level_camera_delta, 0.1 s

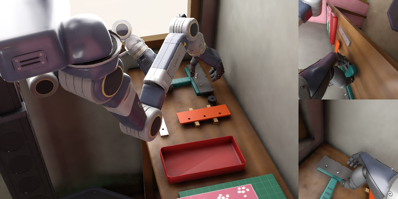R 155 782 1025, -16 98 14, 97 13 22, 54, tips 15 12 124, 21 81 125, 4 81 125, -13 82 122, -28 69 109. L 31 816 1020, 58 76 28, -31 -11 94, 27, tips 15 -25 124, 24 -66 125, 7 -66 125, -10 -43 56, -22 -42 51. Base. Camera 1638, -2 66 75, 100 3 0

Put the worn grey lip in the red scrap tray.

R500511500500500501499t500500500i500500500m500500500r500500500l500499500 L500500500500500500485t502466487i498519493m499516493r500501500l501501500 B500500500
